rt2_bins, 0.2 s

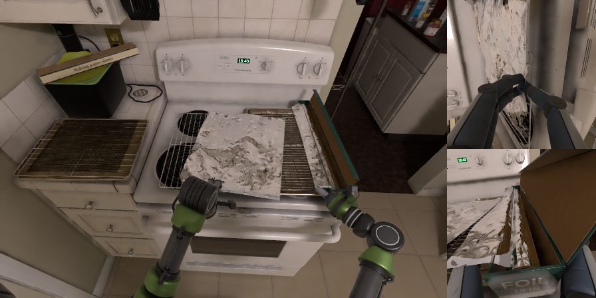R 576 -338 58, 98 -1 -20, -1 -100 0, 48, tips 0 -34 145, 12 31 147, -12 31 147. L 531 51 41, 80 -15 -58, -57 10 -82, 0, tips 0 4 146, 12 -5 148, -12 -4 148. Camera 112 3 702, 67 3 -74, 5 -100 0

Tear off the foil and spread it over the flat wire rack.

0 128 128 128 128 128 128 187 128 128 128 128 128 128 128 128 128 128 135 128 128 126 133 255 128 128 128 128 128 128 128 128 128
